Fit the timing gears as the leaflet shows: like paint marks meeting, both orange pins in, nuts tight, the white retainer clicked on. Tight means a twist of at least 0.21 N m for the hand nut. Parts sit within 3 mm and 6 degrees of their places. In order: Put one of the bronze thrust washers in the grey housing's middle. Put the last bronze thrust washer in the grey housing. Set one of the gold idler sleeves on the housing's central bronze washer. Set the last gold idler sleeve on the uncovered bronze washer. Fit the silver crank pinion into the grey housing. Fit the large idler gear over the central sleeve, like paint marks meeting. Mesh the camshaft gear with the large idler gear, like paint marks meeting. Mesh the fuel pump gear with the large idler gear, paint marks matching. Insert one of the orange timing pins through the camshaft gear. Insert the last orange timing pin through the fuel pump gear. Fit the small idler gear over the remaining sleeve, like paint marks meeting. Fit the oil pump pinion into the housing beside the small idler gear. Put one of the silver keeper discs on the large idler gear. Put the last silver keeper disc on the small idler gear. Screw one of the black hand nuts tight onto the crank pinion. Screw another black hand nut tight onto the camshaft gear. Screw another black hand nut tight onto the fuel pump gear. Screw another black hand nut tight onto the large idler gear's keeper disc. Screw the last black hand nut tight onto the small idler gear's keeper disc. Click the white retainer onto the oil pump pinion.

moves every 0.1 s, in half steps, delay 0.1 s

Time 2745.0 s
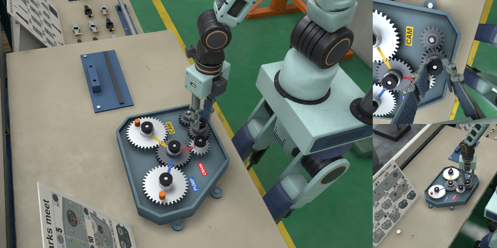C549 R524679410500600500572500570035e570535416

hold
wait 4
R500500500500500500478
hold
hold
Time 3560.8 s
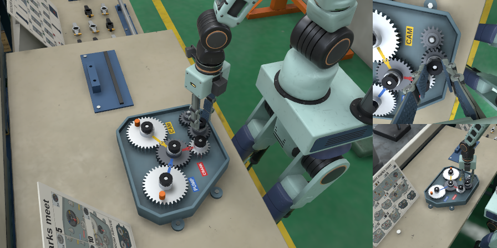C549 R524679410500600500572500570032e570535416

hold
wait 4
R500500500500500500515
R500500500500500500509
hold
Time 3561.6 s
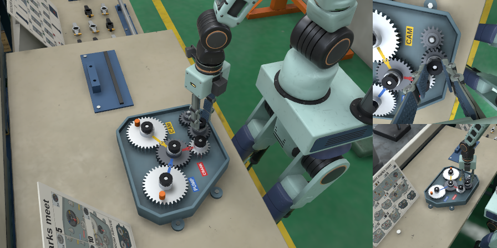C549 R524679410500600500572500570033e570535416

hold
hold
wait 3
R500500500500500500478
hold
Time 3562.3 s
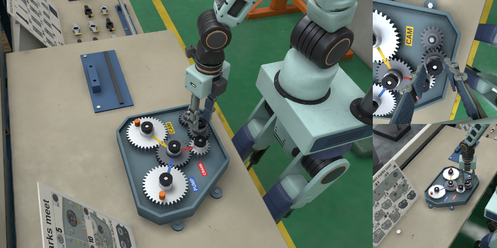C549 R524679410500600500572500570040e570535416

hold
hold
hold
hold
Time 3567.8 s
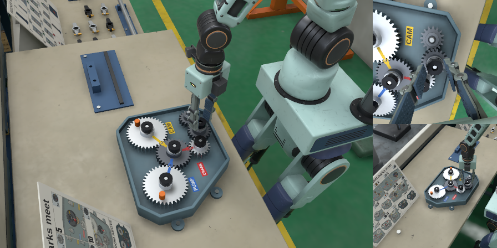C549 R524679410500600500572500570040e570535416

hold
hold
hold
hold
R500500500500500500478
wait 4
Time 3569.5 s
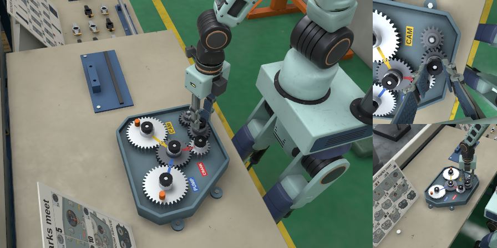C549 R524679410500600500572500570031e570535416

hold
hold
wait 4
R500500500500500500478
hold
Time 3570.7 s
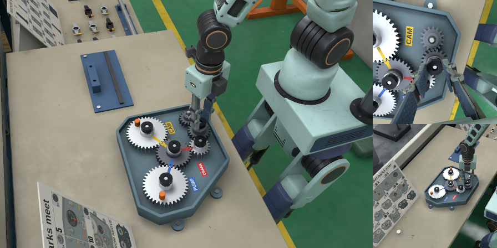C549 R524679410500600500572500570032e570535416

hold
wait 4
R500500500500500500514
R500500500500500500509
hold
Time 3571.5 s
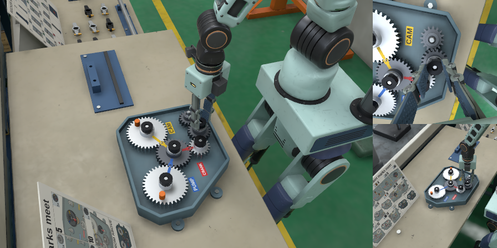C549 R524679410500600500572500570032e570535416

hold
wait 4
R500500500500500500478
hold
hold
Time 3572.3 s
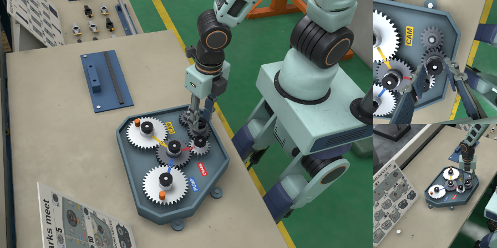C549 R524679410500600500572500570040e570535416

hold
hold
hold
hold
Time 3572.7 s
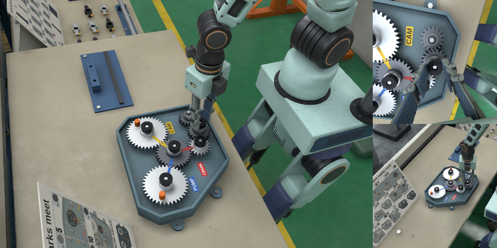C549 R524679410500600500572500570031e570535416

hold
hold
hold
hold
R500500500500500500515
R500500500500500500509
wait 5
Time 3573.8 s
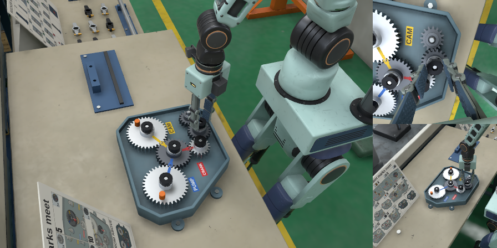C549 R524679410500600500572500570040e570535416

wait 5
R500500500500500500478
hold
hold
hold
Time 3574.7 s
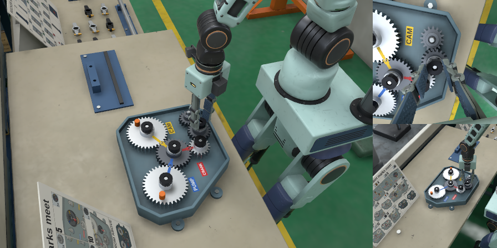C549 R524679410500600500572500570032e570535416

hold
hold
hold
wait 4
R500500500500500500514
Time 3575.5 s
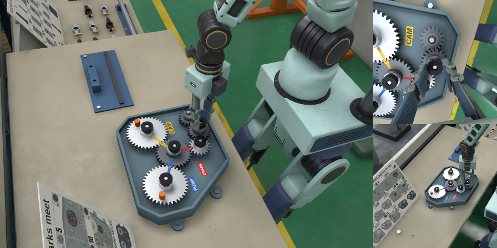C549 R524679410500600500572500570031e570535416

R500500500500500500509
hold
hold
hold
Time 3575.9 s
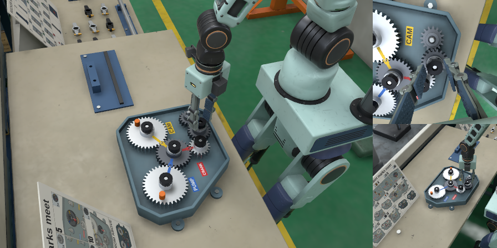C549 R524679410500600500572500570040e570535416

hold
hold
hold
R500500500500500500478
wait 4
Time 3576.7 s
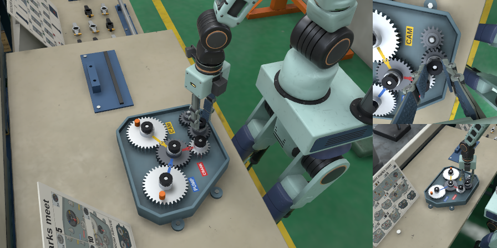C549 R524679410500600500572500570032e570535416

hold
hold
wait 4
R500500500500500500515
R500500500500500500509
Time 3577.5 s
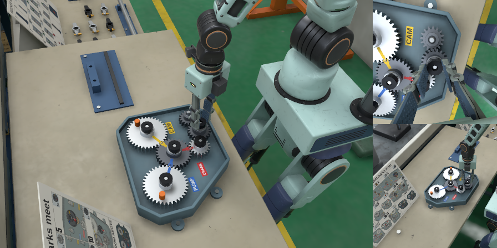C549 R524679410500600500572500570031e570535416

hold
hold
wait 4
R500500500500500500478
hold
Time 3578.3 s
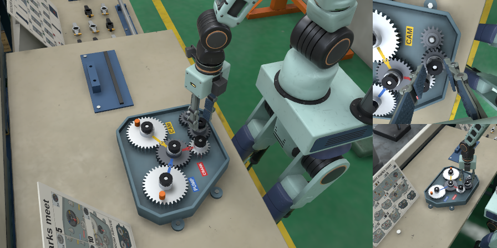C549 R524679410500600500572500570040e570535416

hold
hold
hold
hold
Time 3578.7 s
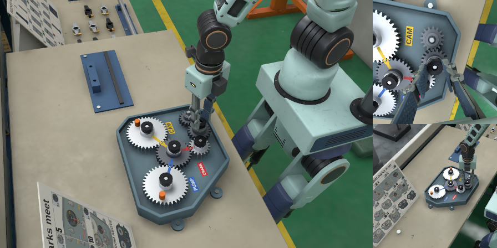C549 R524679410500600500572500570032e570535416

hold
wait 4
R500500500500500500515
R500500500500500500509
hold
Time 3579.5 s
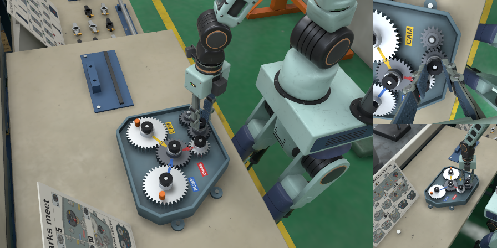C549 R524679410500600500572500570034e570535416

hold
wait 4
R500500500500500500478
hold
hold
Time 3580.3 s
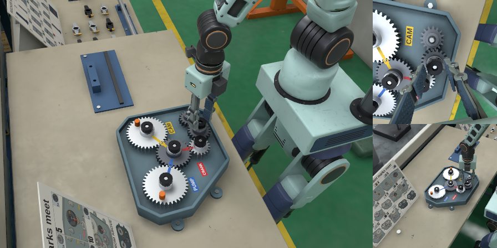C549 R524679410500600500572500570037e570535416

hold
hold
hold
hold
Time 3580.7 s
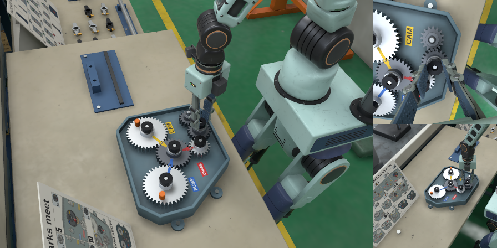C549 R524679410500600500572500570031e570535416

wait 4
R500500500500500500515
R500500500500500500509
hold
hold
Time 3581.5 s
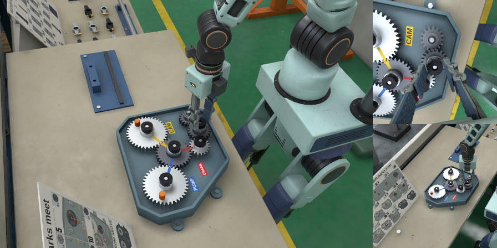C549 R524679410500600500572500570041e570535416

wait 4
R500500500500500500478
hold
hold
hold
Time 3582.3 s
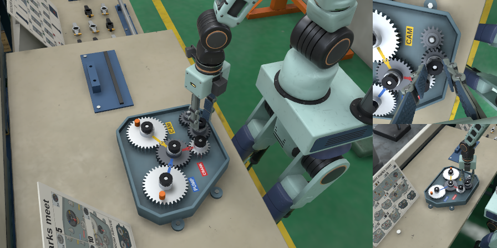C549 R524679410500600500572500570033e570535416

hold
hold
hold
hold
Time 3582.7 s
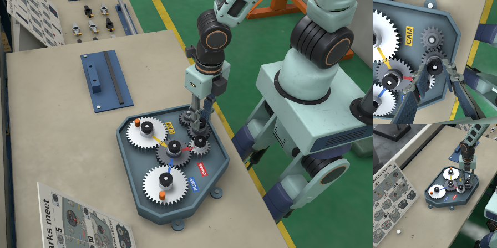C549 R524679410500600500572500570031e570535416

hold
hold
hold
R500500500500500500515
R500500500500500500509
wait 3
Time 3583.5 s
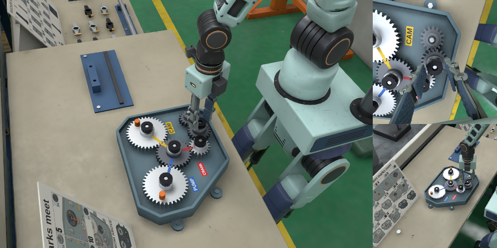C549 R524679410500600500572500570040e570535416

hold
hold
hold
R500500500500500500478
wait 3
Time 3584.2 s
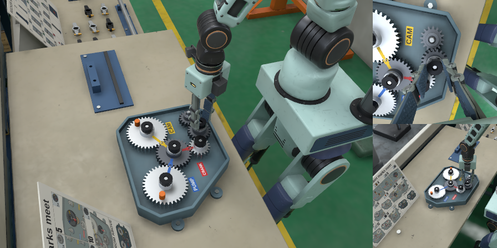C549 R524679410500600500572500570032e570535416

hold
hold
hold
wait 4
R500500500500500500515
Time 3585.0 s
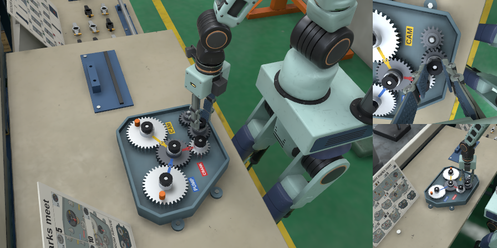C549 R524679410500600500572500570031e570535416

R500500500500500500509
hold
hold
hold
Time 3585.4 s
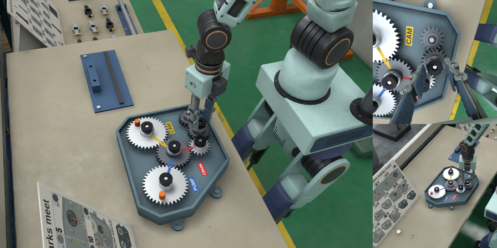C549 R524679410500600500572500570040e570535416

hold
hold
hold
R500500500500500500478
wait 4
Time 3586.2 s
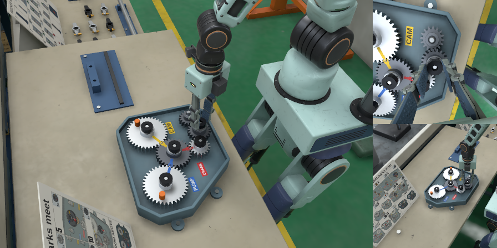C549 R524679410500600500572500570032e570535416

hold
hold
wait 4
R500500500500500500514
R500500500500500500509
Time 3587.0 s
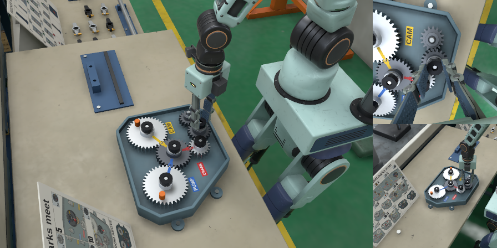C549 R524679410500600500572500570031e570535416

hold
hold
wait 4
R500500500500500500478
hold
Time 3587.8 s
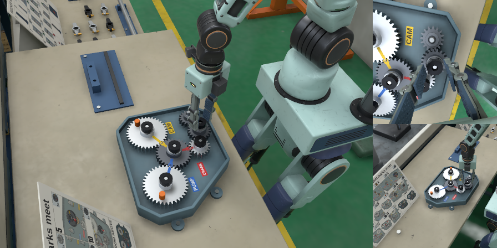C549 R524679410500600500572500570040e570535416

hold
hold
hold
hold
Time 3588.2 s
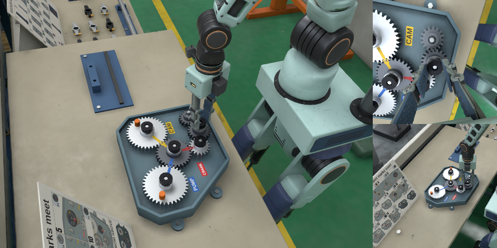C549 R524679410500600500572500570032e570535416

hold
hold
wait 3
R500500500500500500515
R500500500500500500509
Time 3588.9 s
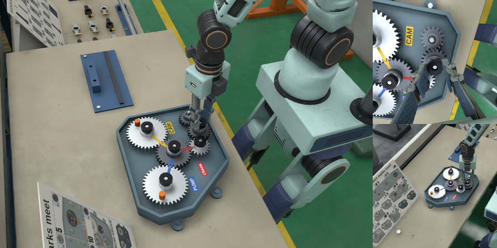C549 R524679410500600500572500570032e570535416

hold
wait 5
R500500500500500500478
hold
hold
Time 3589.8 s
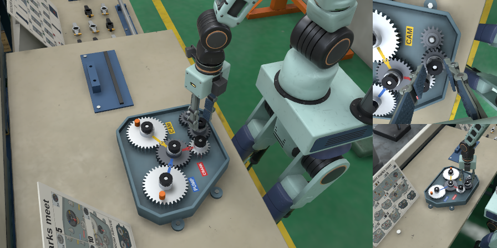C549 R524679410500600500572500570040e570535416

hold
hold
hold
hold
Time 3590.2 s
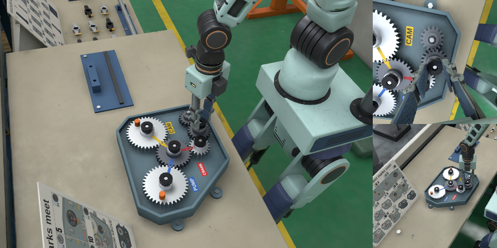C549 R524679410500600500572500570031e570535416

hold
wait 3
R500500500500500500515
R500500500500500500509
hold
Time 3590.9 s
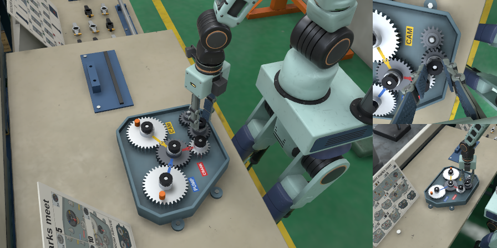C549 R524679410500600500572500570039e570535416

hold
hold
hold
hold
hold
R500500500500500500478
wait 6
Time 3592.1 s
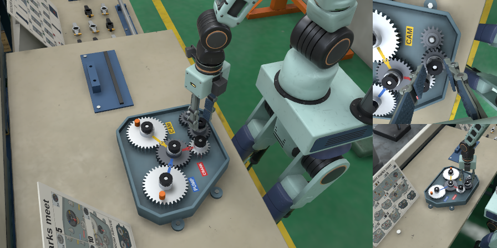C549 R524679410500600500572500570039e570535416

hold
hold
hold
hold
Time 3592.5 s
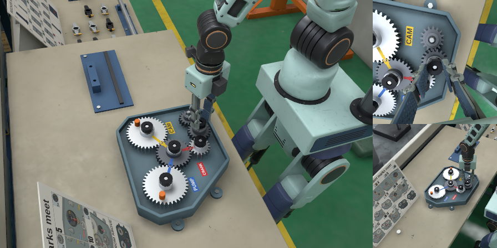C549 R524679410500600500572500570031e570535416

hold
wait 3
R500500500500500500515
R500500500500500500509
hold
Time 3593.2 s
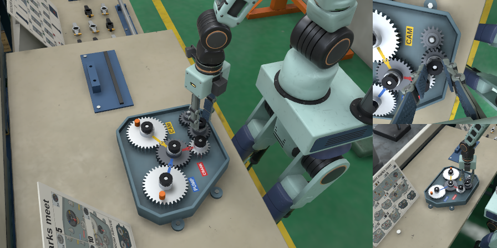C549 R524679410500600500572500570039e570535416

hold
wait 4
R500500500500500500478
hold
hold
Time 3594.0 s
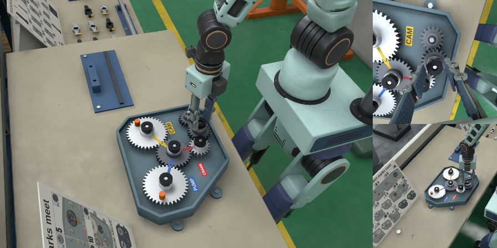C549 R524679410500600500572500570039e570535416

hold
hold
hold
hold
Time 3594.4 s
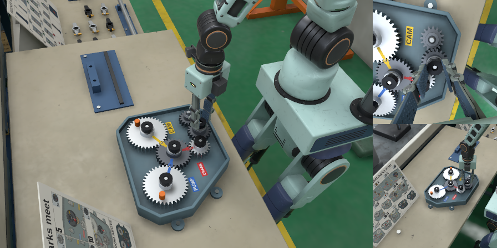C549 R524679410500600500572500570031e570535416

hold
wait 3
R500500500500500500515
R500500500500500500509
hold
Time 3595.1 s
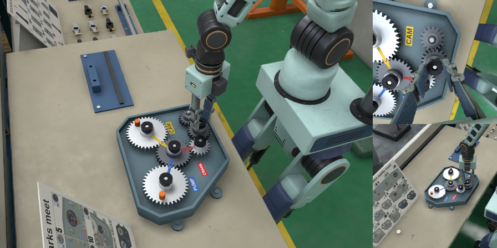C549 R524679410500600500572500570037e570535416

hold
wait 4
R500500500500500500478
hold
hold
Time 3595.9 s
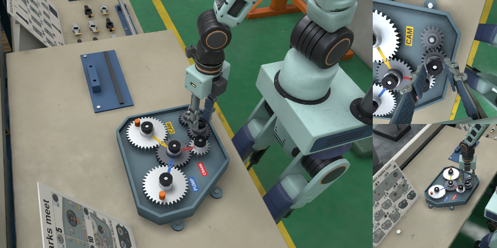C549 R524679410500600500572500570037e570535416

hold
hold
hold
hold
